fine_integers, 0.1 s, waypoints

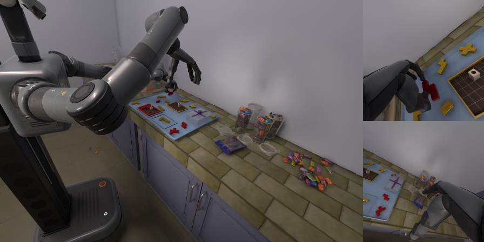R 567 -205 1119, 1 0 -100, 100 0 1, 96, tips 17 -11 123, 29 104 124, 6 105 125, -18 105 121. L 749 311 833, 0 1 -100, -95 -31 0, 16, tips 17 -23 108, 26 -68 110, 6 -45 65, -14 -43 58. Base. Camera 258 -792 1345, 41 74 -54, 90 -44 8
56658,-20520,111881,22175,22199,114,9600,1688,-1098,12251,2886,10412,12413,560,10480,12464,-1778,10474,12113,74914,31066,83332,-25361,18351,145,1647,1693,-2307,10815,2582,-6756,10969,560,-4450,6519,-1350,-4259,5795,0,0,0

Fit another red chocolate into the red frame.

56636,-20488,111899,22220,22217,0,9600,1695,-1127,12332,2885,10395,12415,560,10427,12510,-1797,10477,12109,73221,29523,83561,-23925,20297,243,200,1803,-3111,10493,2486,-5885,10628,560,-4455,6374,-1337,-4256,5802,2,1,1
